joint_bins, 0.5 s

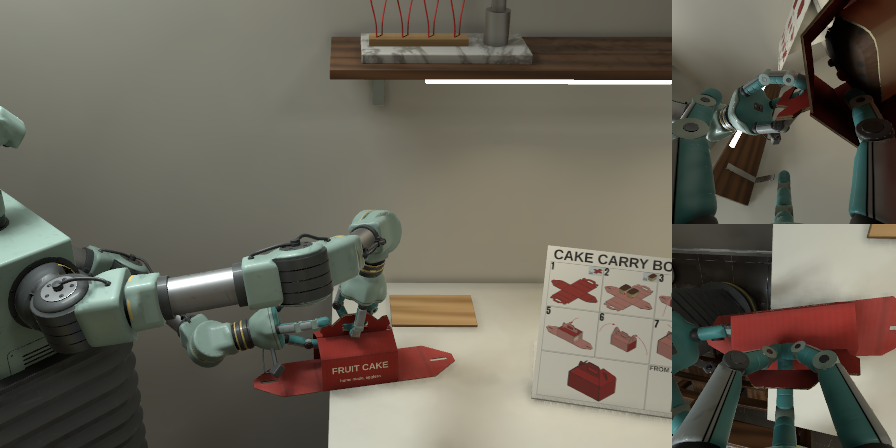R joints 103 43 -117 70 -90 91 -115, 573 -324 101, -7 18 -98, 32 -93 -19, 0, tips 0 -9 146, 6 -1 144, -6 5 146. L joints 53 -8 -94 79 -40 -64 118, 534 -279 132, 77 -60 23, 24 -7 -97, 142, tips 0 81 147, 71 -41 146, -72 -41 146. Torso joints 378. Base. Camera -426 -1299 1102, 61 63 -48, 71 -70 0

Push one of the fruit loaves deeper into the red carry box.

128 129 128 128 128 129 127 72 128 128 128 128 128 128 128 128 128 128 132 125 139 133 121 125 255 128 128 128 128 128 128 128 128 128 127 128 128 128
